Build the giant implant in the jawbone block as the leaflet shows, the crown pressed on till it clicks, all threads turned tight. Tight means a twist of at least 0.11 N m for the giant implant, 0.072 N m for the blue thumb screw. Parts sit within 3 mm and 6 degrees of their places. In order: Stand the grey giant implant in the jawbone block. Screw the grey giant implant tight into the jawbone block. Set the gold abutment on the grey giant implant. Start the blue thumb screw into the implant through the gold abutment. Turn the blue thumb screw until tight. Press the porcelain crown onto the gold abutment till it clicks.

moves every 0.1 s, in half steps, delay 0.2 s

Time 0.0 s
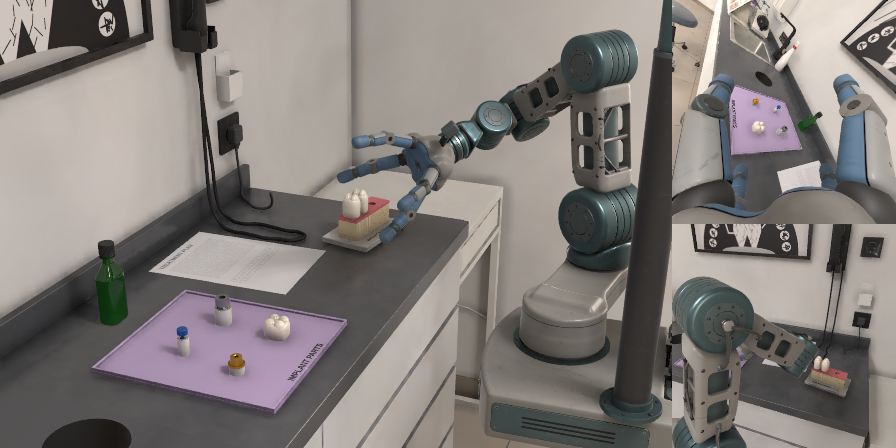C524 R512656635419527448447505585160t500407658i593500658m500593658r407500658e605603641

hold
Ri503500499r497500499
Ri511500495r489500495
Ri518500490r482500490
Ri523500486r477500486
Ri515500490r485500490
Ri514500490r486500490
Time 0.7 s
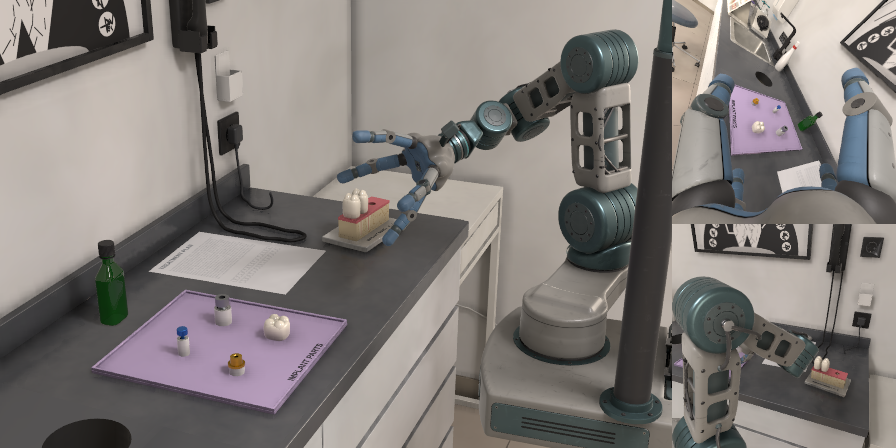C524 R512656635419527448447505585160t500407658i609500649m500593658r391500649e605603641

Ri509500492r491500492
hold
Rt500501500m500499500
R497500500503500497500t500512500m500488500
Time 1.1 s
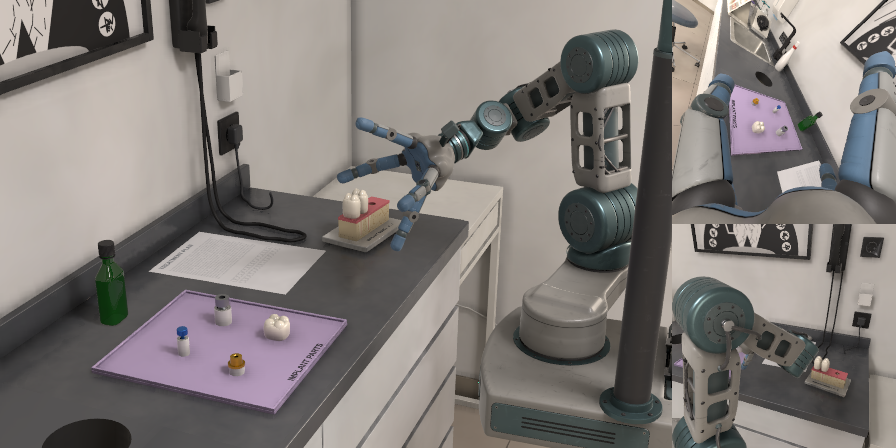C524 R512656635419527448447505585160t500407658i623500639m500593658r377500639e605603641

R493498499508500494500
R486496495518500489500t500511499m500489499
R477496493527500484500t500510499m500490499
R467494492536500478500t500511500m500489500
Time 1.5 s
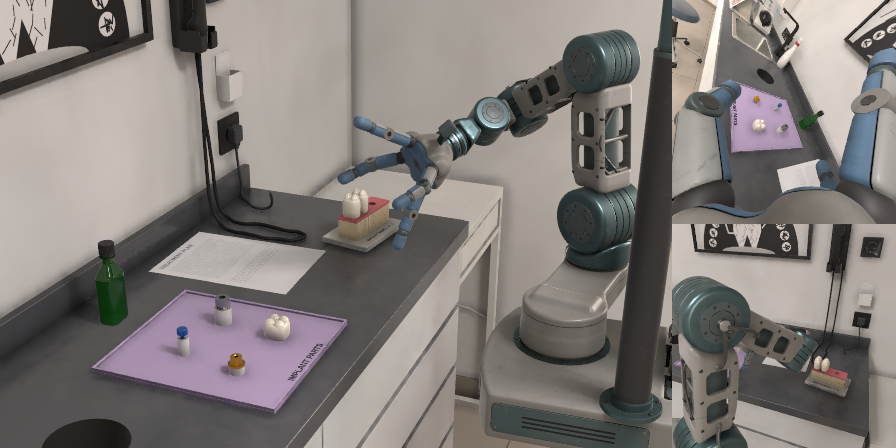C524 R511656635420534450447502585144t500419658i624500638m500582658r376500638e606602638

R459494492543498474500t500513500m500488500
R454492491547498472500t500513500m500488500
R450492490548496471500t500512500m500488500
R448492489548494471500t500512500m500488500
